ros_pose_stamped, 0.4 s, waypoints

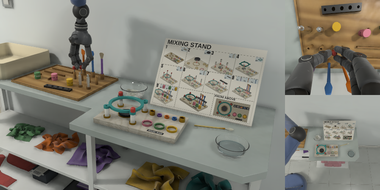R 802 61 94, -2 4 -100, -34 94 5, 4, tips 0 -13 176, 15 14 178, -15 14 178. Base. Camera 134 -1137 518, 62 68 -40, 75 -66 3
pose: {position: {x: 0.8021, y: 0.0611, z: 0.0935}, orientation: {x: 0.171, y: -0.985, z: -0.023, w: 0.006}}
gripper: {position: 0.0042}
thumb: {thumb_x: 0.0000, thumb_y: -0.0128, thumb_z: 0.1761}
index: {index_x: 0.0152, index_y: 0.0140, index_z: 0.1777}
middle: {middle_x: -0.0152, middle_y: 0.0139, middle_z: 0.1777}
base: {forward: 0.0000, left: 0.0000, turn_left: 0.000}

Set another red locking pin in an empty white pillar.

pose: {position: {x: 0.7970, y: 0.0434, z: 0.1540}, orientation: {x: 0.171, y: -0.985, z: -0.023, w: 0.006}}
gripper: {position: 0.0000}
thumb: {thumb_x: 0.0000, thumb_y: -0.0025, thumb_z: 0.1713}
index: {index_x: 0.0152, index_y: 0.0067, index_z: 0.1750}
middle: {middle_x: -0.0152, middle_y: 0.0059, middle_z: 0.1745}
base: {forward: 0.0000, left: -0.0001, turn_left: 0.000}
